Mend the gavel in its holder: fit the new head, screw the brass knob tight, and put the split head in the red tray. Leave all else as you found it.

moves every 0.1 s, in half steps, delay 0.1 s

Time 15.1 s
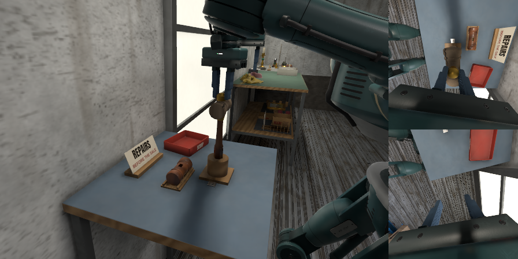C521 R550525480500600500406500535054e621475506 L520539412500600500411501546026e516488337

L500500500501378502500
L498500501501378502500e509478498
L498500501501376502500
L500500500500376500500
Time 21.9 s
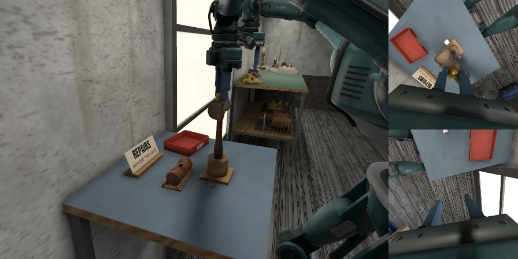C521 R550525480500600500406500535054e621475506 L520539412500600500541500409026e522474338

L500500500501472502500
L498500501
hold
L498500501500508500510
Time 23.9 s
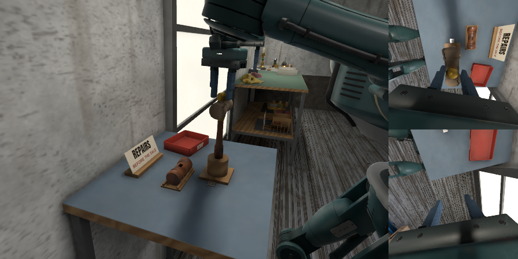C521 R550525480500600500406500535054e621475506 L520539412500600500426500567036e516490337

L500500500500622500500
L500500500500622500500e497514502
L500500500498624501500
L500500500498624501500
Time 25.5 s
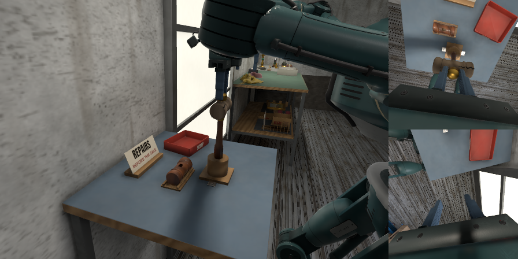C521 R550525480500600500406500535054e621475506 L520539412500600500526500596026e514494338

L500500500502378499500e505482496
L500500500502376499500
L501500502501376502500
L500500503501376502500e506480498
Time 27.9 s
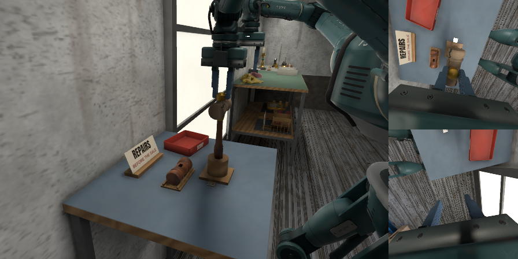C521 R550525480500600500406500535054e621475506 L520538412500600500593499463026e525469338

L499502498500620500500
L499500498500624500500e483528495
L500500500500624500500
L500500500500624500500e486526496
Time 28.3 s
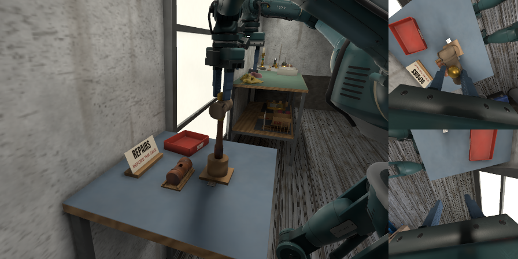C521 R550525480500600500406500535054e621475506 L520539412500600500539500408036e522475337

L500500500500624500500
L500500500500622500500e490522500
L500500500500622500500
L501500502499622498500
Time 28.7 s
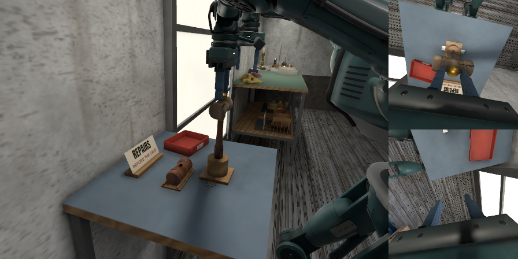C521 R550525480500600500406500535054e621475506 L520538412500600500451500413036e519480337

L500500500498624501500e491522502
L498500501498624501500
L500500500500624500500e494518502
L500500500499622498500
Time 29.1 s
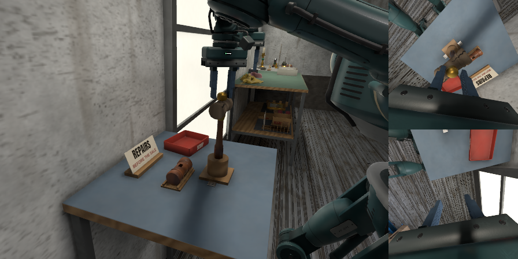C521 R550525480500600500406500535054e621475506 L520538412500600500401500483036e517486337

L500500500500624500500
L500500500500624500500e494516502
L500502500498622501500
L500500500498624501500
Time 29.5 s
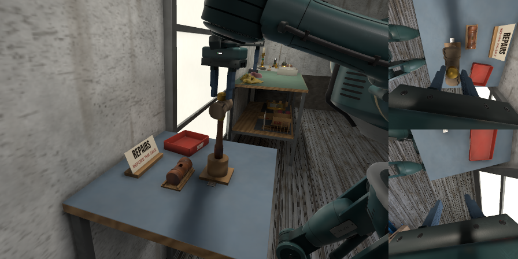C521 R550525480500600500406500535054e621475506 L520538412500600500425500567036e515490337

L500500500500624500500e497516502
L500500500500624500500
L500500500500622500500
L500500500500624500500e497512502
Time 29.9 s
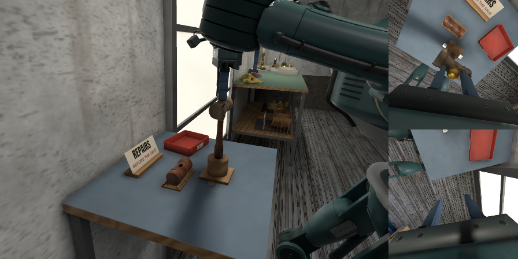C521 R550525480500600500406500535054e621475506 L520538412500600500506500600036e515493337

L500500500498622501500
L500500500498616501479
L500500500500574500500
hold
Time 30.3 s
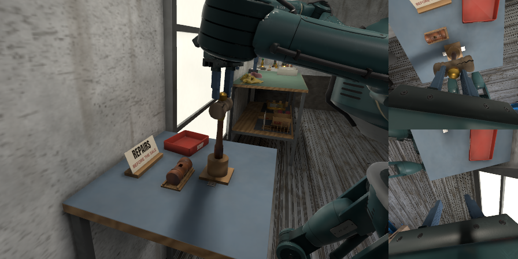C521 R550525480500600500406500535054e621475506 L520538412500600500581500559035e514496338

L500500500500504500500
L500500500500492500500
L500500500500450500500e503486500
L500500500500404500500
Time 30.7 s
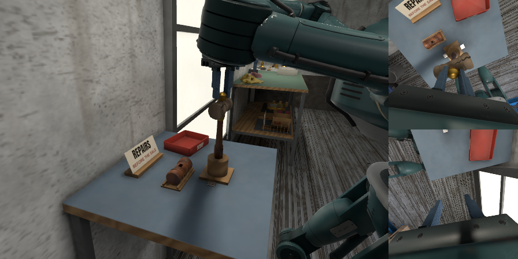C521 R550525480500600500406500535054e621475506 L520539412500600500586500550025e514497338

L500500500500382500500
L500500500502378499500e503486498
L500500500502376499500
L500500500503376500500
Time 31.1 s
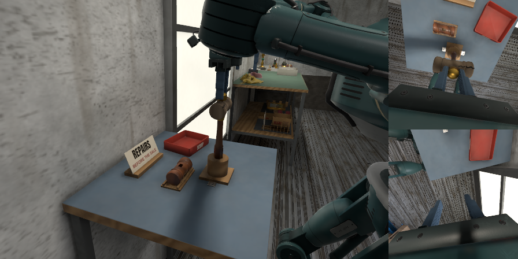C521 R550525480500600500406500535054e621475506 L520539412500600500526500596025e514494338

L500500503501376502500e505482496
L500500503501376502500
L498500501501376502500
L500500500501376502500e505482496
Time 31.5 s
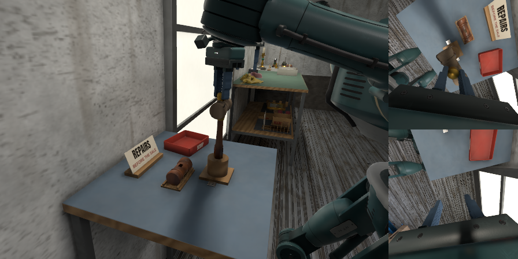C521 R550525480500600500406500535054e621475506 L520538412500600499441501581025e515491338

L500500500501376502500
L498500501501378502500e508476497
L498500501501376502500
L498500501501376502500e509476498
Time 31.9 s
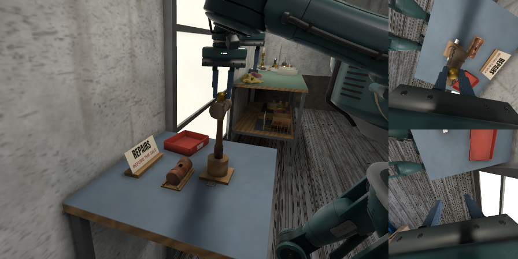C521 R550525480500600500406500535054e621475506 L520538412501600500400501504025e517487337

L500500500501378502500
L498500501501376502500e510474500
L498500501500376500500
L498500501500376500500
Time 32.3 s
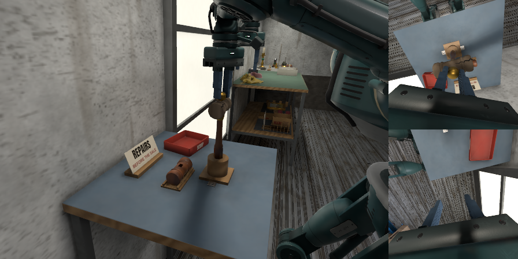C521 R550525480500600500406500535054e621475506 L520538412500600500435500424025e518482337

L500500500501378502500e514472499
L500500500501376502500
L500500500501376502500
L500500500501384502500e514472499
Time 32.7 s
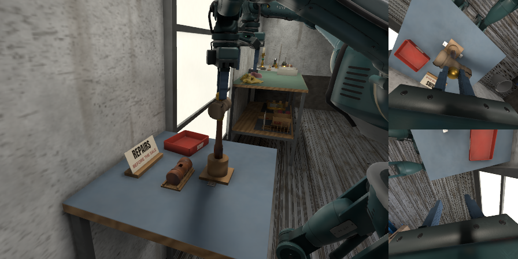C521 R550525480500600500406500535054e621475506 L520538412500600499519499402025e521476337

L498500501503426500500
L498500501501472502500
hold
hold
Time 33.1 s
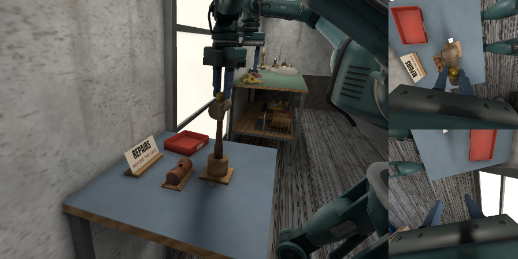C521 R550525480500600500406500535054e621475506 L520538412501600500568499426025e523473338

L499500498501550502511
L499500498501600502500e488522494
L500502500500622500500
L500500500500622500500e486526498
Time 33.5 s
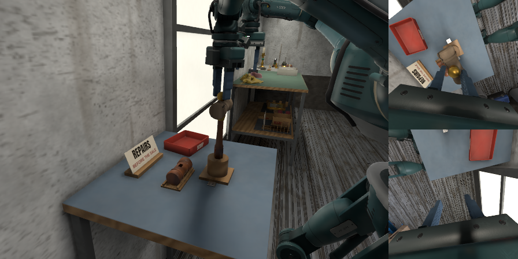C521 R550525480500600500406500535054e621475506 L520538412500600500538500408036e522475337

L500500500499624498500
L500500500500622500500e490522500
L500500500500622500500
L500500500500624500500
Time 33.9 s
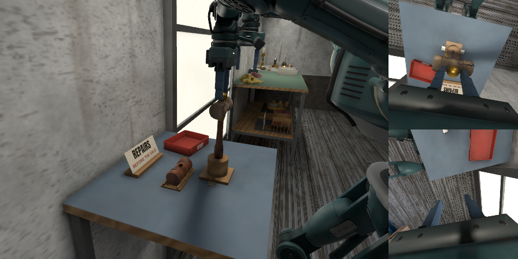C521 R550525480500600500406500535054e621475506 L520538412500600500452500412036e519481337

L500500500498624501500e491522502
L500500500498624501500
L501500502499622498500e494518502
L500502500499622498500
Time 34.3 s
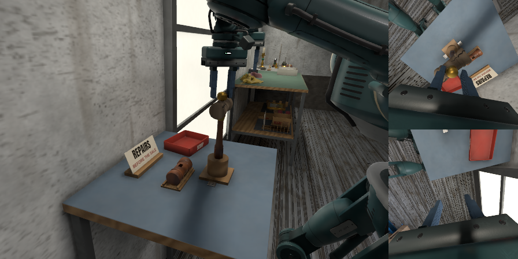C521 R550525480500600500406500535054e621475506 L520538412500600500401500483036e517486337

L498500501500624500500e494518502
L500500500500624500500
L500500500500622500500e496516501
L500502500498624501500
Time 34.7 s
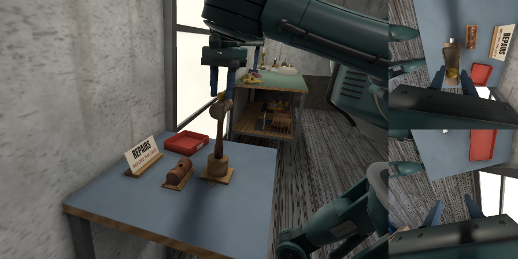C521 R550525480500600500406500535054e621475506 L520538412500600500425500566036e515490337

L500500500498624501500
L500500500500624500500e497512502
L500500500500624500500
L500500500500622500500
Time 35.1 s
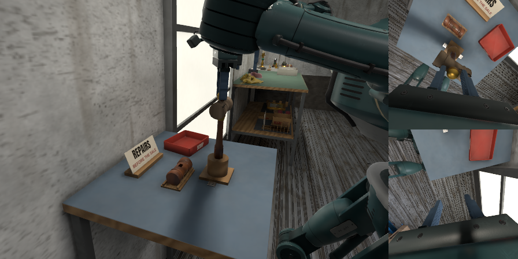C521 R550525480500600500406500535054e621475506 L520539412500600500506500600036e515494338

L500502500500622500500e497514502
L500500500500614500479
L500500500500574500500
hold
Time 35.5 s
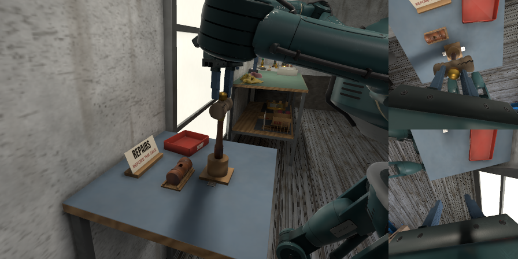C521 R550525480500600500406500535054e621475506 L520538412500600501580500559034e514496338

hold
L500500500500492500500
L500500500500450500500
L500500500500404500500e503486498
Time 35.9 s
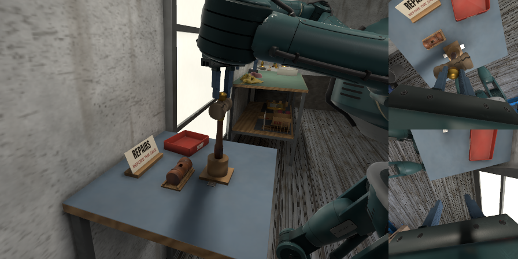C521 R550525480500600500406500535054e621475506 L520538412500600500586500551026e514497338

L500500500500382500500
L500500500500378500500
L500500500502376499500e503484498
L500500500502376499500
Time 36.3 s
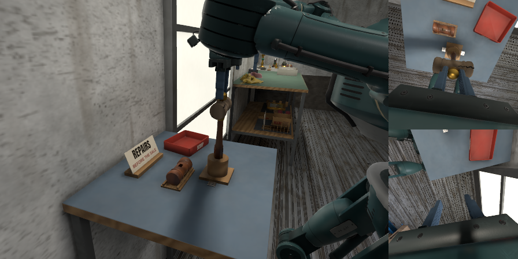C521 R550525480500600500406500535054e621475506 L520538412500600500526500597026e514495338

L500500500501378502500
L500500500501376502500e506478498
L500500503501376502500
L500500503503376500500
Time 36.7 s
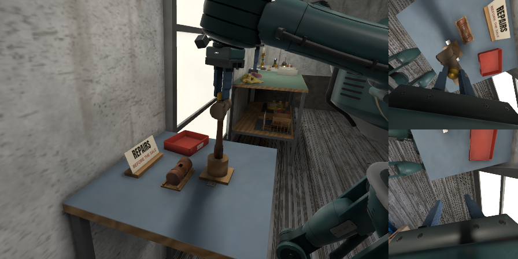C521 R550525480500600500406500535054e621475506 L520538412500600500441500581026e515491337

L498500501503378500500e506480498
L498498501502376499500
L498498501500376500500
L498498501501376502500e507478499
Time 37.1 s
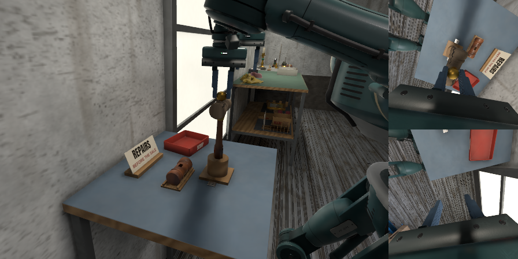C521 R550525480500600500406500535054e621475506 L520538412500600500400500504026e516487337

L498498501501376502500
L498498501501376502500e512472499
L498498501500374500500
L500498500500376500500
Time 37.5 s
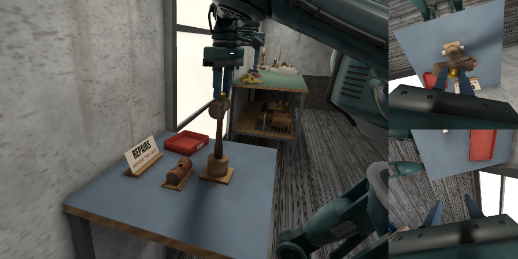C521 R550525480500600500406500535054e621475506 L520538412500600500435500424026e518482337

L500498500501378502500e513472500
L500498500501378502500
L500498500501376502500
L500498500503376500500e517470502
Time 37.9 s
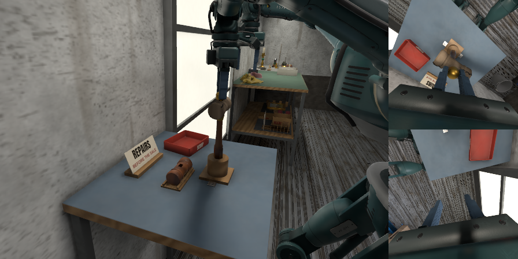C521 R550525480500600500406500535054e621475506 L520538412500600500519500402026e521477337

L500496500503376500500
L500492500501384502500
L500492500500426500500
L500498500500472500500
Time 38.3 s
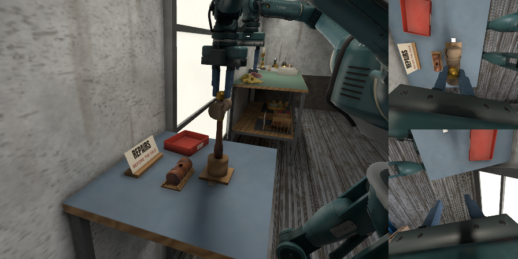C521 R550525480500600500406500535054e621475506 L520537412500600500588500452026e524471338

hold
hold
L500490500
L500480500e507488499
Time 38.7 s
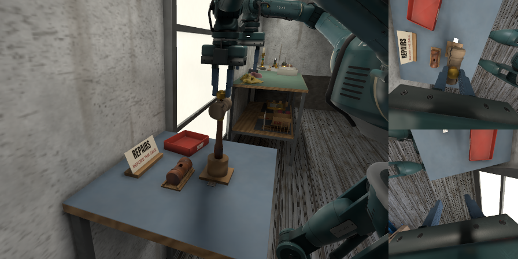C521 R550525480500600500406500535054e621475506 L520537412500600500593500463026e525470338

L496468498e510484497
L489460493
L464470483
R498500497 L434488471
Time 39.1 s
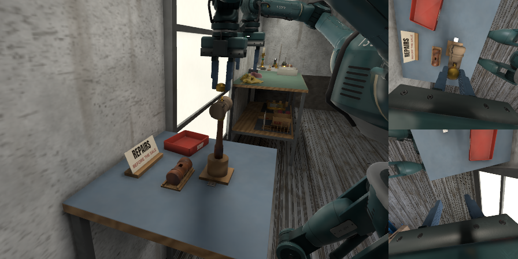C521 R550525480500600500406500535054e621475506 L519531411500600500593500463026e526467337

R492500483 L407500459
R483502462 L393502452
R470504430 L386504450e485524481
R457504401 L385508448e487524490
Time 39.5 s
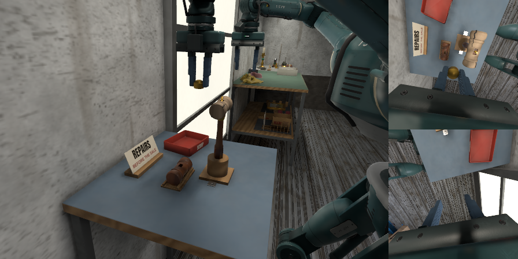C521 R549525477500600500406500535054e618474505 L501530404500600500593500463026e523472332

R450504382 L383514449e483532498
R446506377500498500500 L388526451e481538505
R445506375 L397546457e479546512
R448506376 L411568461e478552515
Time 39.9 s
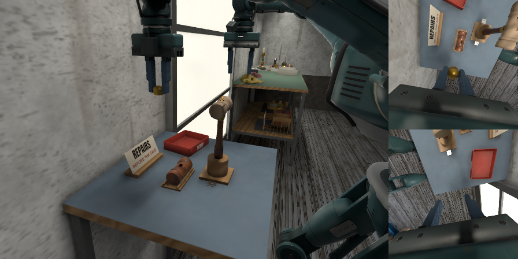C521 R538526454500600500406500534054e601466494 L477533393501600500593499463026e519479331

R448510376 L431594471501500502500e479556512
R447514379 L452610482e480556511
R452530388 L473620491
R461542406498498501500 L489622499
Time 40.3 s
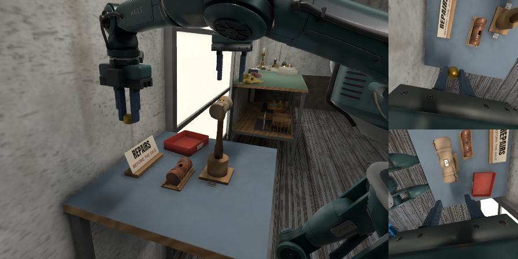C521 R527528427501600501406500534054e583463476 L461552386500600500593500463026e515490334

R472542435 L497626502
R483534462 L500624503
R493520485 L500614503e495558517
L500596503e499548518
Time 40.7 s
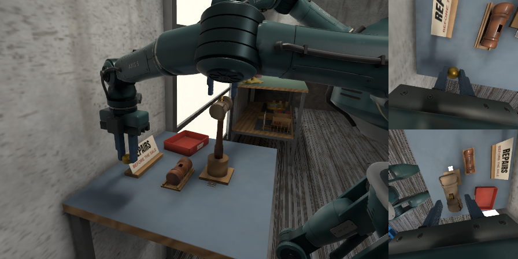C521 R521537413501600500406501533054e572467464 L460578386500600500593500463026e513504335

L501578502e501542517
L500562500
L500542500
R500500500 L500526500
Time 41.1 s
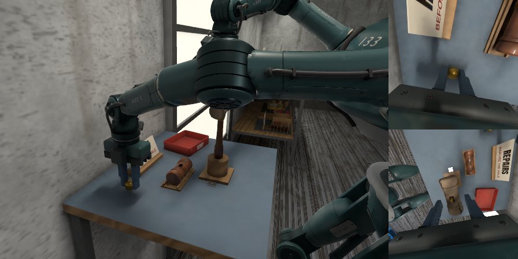C521 R520537412500600500406500533054e572467464 L460596386500600500593500463026e513514339

L500510500
hold
hold
R500518497
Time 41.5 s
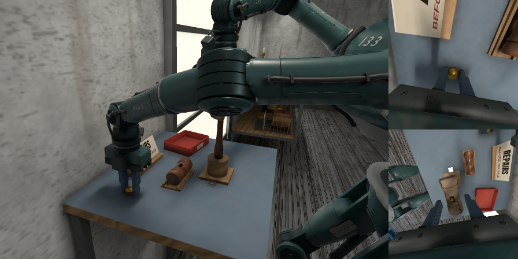C521 R521537412500600500406500533054e572467464 L460599386500600500593500463026e513516340

R502534496
R503544498
R502540499
R500524500
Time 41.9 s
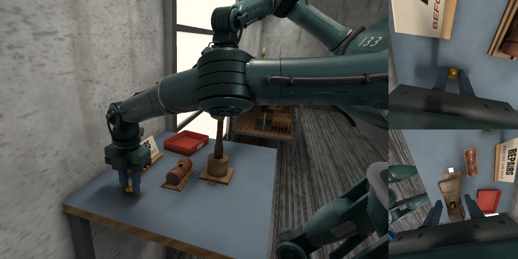C521 R521544412500600500406500533054e571469464 L460599386500600500593500463026e513516340

hold
hold
R500500500500500500460 L500504500500500500517
R500500500500500500460
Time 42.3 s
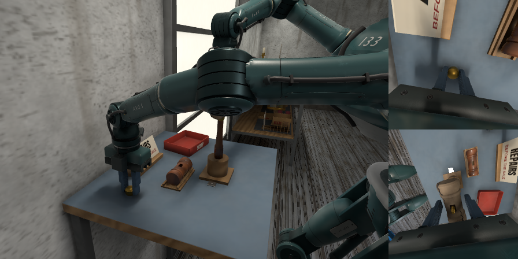C521 R521546412500600500406500533053e570470464 L460599386500600500593500463026e513516340

R498500501500500500460
R500500500500500500460
R500500500
hold
hold
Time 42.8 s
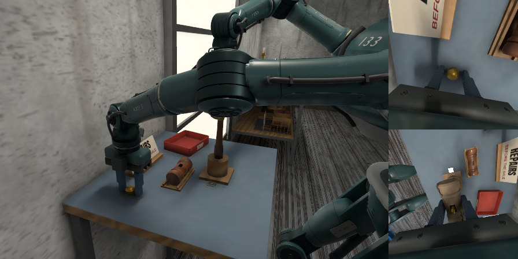C521 R521546412500600500406500533037e570470464 L460600386500600500593500463043e513516340

hold
R500484500 L500482500
R500464500 L500458500500500500512
R500434500 L500426500
R498416501 L504404502500498500500e501440479
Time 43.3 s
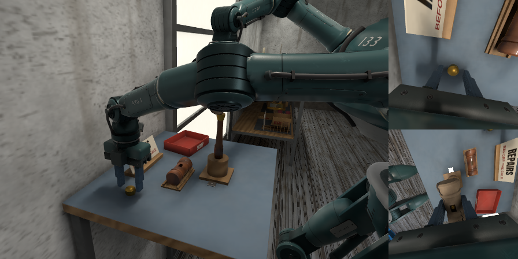C521 R521542412500600500406500533037e571469464 L460594386500600500593500463052e512514339

R497420505 L521408511e504434479
R492440516 L545428525
R478472543 L576460547499498498500
R463496573 L597484561
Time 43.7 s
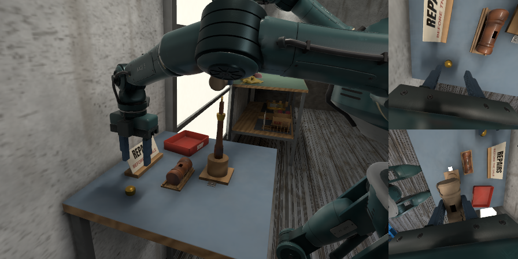C521 R520527414500600500406500533037e574464464 L466576390499600500593501464055e513501334

R452512597 L606504567e507470515
R447518611 L598516560500498500500
R445524615 L574522546
R446532612503502500500 L545522528
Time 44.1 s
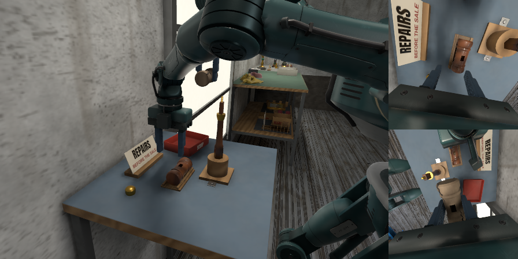C521 R510529435500600500406500533037e574469471 L488578403499600500594501465055e514495337

R448546602 L520514512
R454564593
R462586578
R472604561
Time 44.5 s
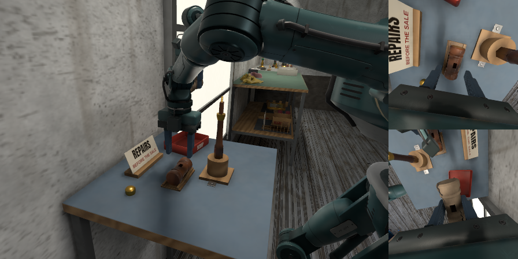C521 R499540456500600500406500534037e571479476 L491580405500600500594500466055e514496339

R481616538500502500500
R489622521
R496620508
R498610501
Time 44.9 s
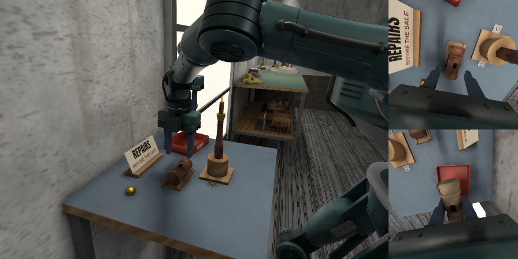C521 R496565464501600500406501535037e567492479 L491580405500600500594500466055e514496339

R500580500
R502548499
R502522499
hold
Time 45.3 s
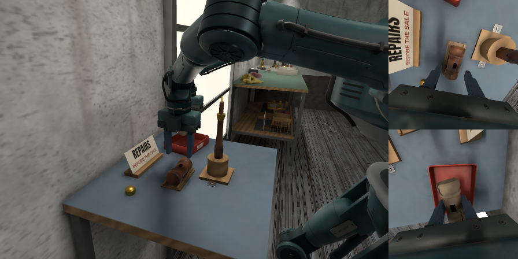C521 R496580464500600500406500535037e565502479 L491580405500600500594500466055e514496339

hold
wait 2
L502518499503500510500
L504538499508500519500
L504552499506500518500
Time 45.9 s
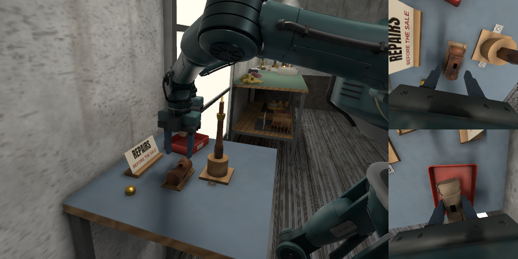C521 R496581464500600500406500535037e565502479 L491581405497600501594503466055e514496339

L498558501
L496554501501500504500e497524515
L496544501501500502500e498520514
Re500494497 L498524501
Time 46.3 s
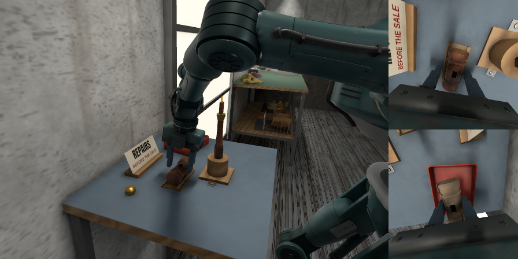C521 R495581464500600500406500535037e565502479 L491593405489599504593512466055e514500340

hold
hold
L500500500500500500460
L500500500500500500460
